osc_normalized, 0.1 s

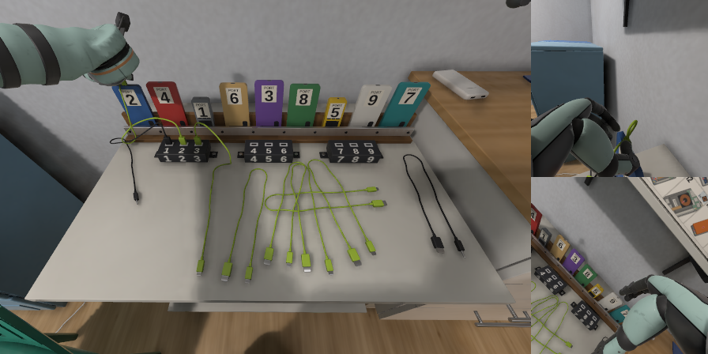R 497 -190 396, 0 0 -100, 100 0 0, 81, tips 13 -10 103, 18 89 104, 3 90 105. L 756 352 175, 73 -1 -68, 0 -100 1, 11, tips 17 -24 89, 14 -57 91, 6 -37 61. Base. Head 0 33. Camera 240 -1 433, 63 0 -77, 0 -100 0

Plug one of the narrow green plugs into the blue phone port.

[0.000, 0.000, 0.000, 0.000, 0.000, 0.000, -1.00, 0.000, 0.000, 0.000, 0.000, 0.000, 0.000, 0.000, 0.000, 0.000, -0.117, 0.002, 0.022, -0.048, 0.114, 0.025, 0.50, 0.000, 0.000, 0.000, 0.004, 0.021, 0.000, 0.000, 0.003, 0.006, 0.000, 0.000, 0.000, 0.000, 0.000]
